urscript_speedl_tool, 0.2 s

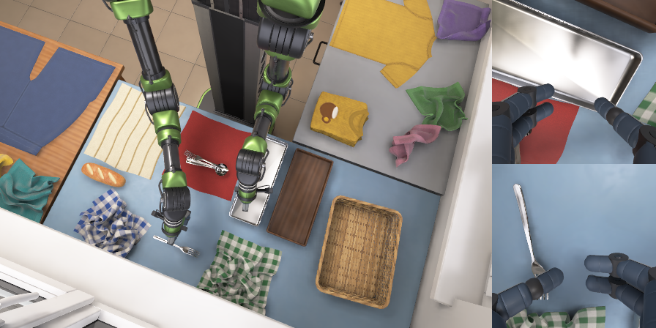R -230 1195 44, 1 100 -5, 38 5 92, 21, tips 0 -19 130, 12 19 131, -12 19 130. L 13 1165 160, 0 100 0, -10 0 -99, 45, tips 0 31 146, 12 -30 147, -12 -30 147. Base. Camera 1268, 1 97 23, 100 -1 0

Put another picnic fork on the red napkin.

speedl(in_tool([-0.017, -0.152, 0.001, -0.08, 0.07, -0.01]), a=5) # right
rq_move(215) # right
set_thumb([0.000, 0.000, 0.000]) # right
set_index([0.000, 0.000, 0.000]) # right
set_middle([0.000, 0.000, 0.000]) # right
speedl(in_tool([0.001, 0.001, 0.001, 0.00, 0.00, 0.00]), a=5) # left
rq_move(164) # left
set_thumb([0.000, 0.000, 0.000]) # left
set_index([0.000, 0.000, 0.000]) # left
set_middle([0.000, 0.000, 0.000]) # left
set_base([0.000, 0.000, 0.00])
